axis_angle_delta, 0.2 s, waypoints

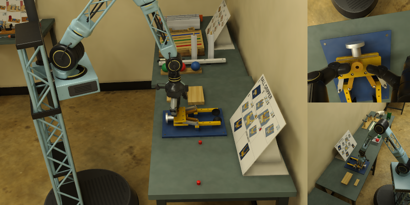R 527 -233 80, 0 0 -100, 53 85 0, 36, tips 0 -31 158, 30 122 159, 0 28 160, -30 123 159. Camera -23 -1739 1113, 24 82 -52, 95 -32 -7

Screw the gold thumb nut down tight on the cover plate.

position: -0.1 0.0 0.0; rotation: 0.00 0.00 1.00 29.2; gripper: 3.6; thumb: 0.0 0.0 0.0; index: 0.0 0.3 -0.3; middle: 0.0 0.0 0.0; ring: 0.0 0.3 -0.3
